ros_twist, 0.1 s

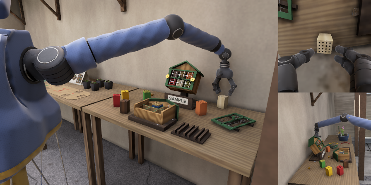R 642 -1116 117, 12 -13 -98, 72 69 0, 59, tips 0 -41 177, 15 40 178, -15 40 178. Base. Camera -648 -688 480, 95 12 -28, 13 -99 -1

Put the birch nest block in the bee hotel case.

twist: {linear: {x: -0.008, y: 0.002, z: -0.071}, angular: {x: 0.00, y: 0.00, z: 0.00}}
gripper: {position: 0.059}
thumb: {thumb_x: 0.000, thumb_y: 0.000, thumb_z: 0.000}
index: {index_x: 0.000, index_y: 0.000, index_z: 0.000}
middle: {middle_x: 0.000, middle_y: 0.000, middle_z: 0.000}
cmd_vel: {linear: {x: 0.000, y: 0.000}, angular: {z: 0.00}}
